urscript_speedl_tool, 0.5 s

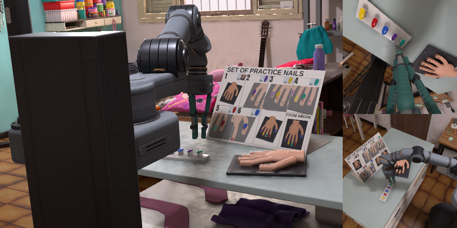R 56 479 1740, -6 99 -13, 61 14 78, 22. Base. Camera 577, -1 23 97, 100 7 0

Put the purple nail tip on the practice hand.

speedl(in_tool([0.086, 0.015, 0.052, 0.04, -0.01, -0.33]), a=5)
rq_move(212)
set_base([0.000, 0.000, 0.000])
